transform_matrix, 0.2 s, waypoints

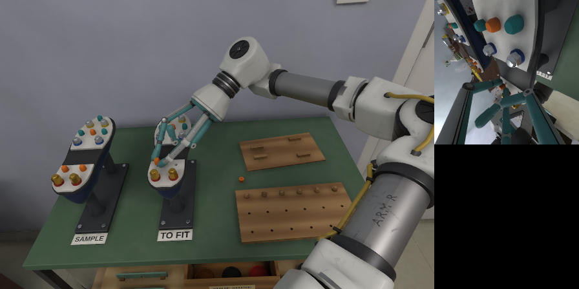R 504 -36 170, -48 68 -55, -58 -72 -38, 35, tips 0 -17 203, -38 -22 122, -10 4 200. Base. Camera 87 -177 590, 74 3 -67, -2 -100 -6
matrix: 0.657 -0.585 -0.475 0.504 -0.141 -0.715 0.684 -0.036 -0.740 -0.383 -0.553 0.170; gripper: 0.035; thumb: 0.000 -0.017 0.203; index: -0.038 -0.022 0.122; middle: -0.010 0.004 0.200
base: 0.000 0.000 0.000

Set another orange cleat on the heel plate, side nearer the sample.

matrix: 0.660 -0.594 -0.459 0.504 -0.126 -0.690 0.712 -0.036 -0.740 -0.413 -0.531 0.168; gripper: 0.033; thumb: 0.000 -0.015 0.202; middle: -0.009 0.002 0.200
